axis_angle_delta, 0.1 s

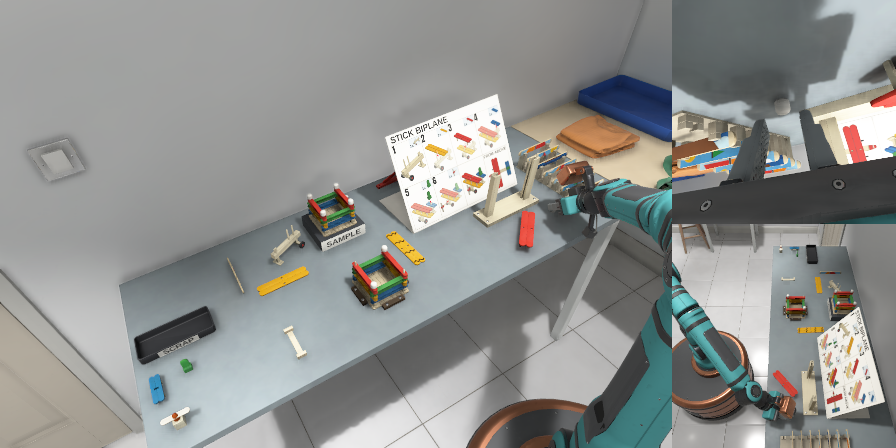R 364 -603 35, 58 -45 -68, 61 79 0, 32. Base. Camera 214 519 902, 51 -53 -67, -77 -63 -9

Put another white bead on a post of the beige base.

position: 0.9 -0.5 -1.5
base: 0.0 0.0 0.0
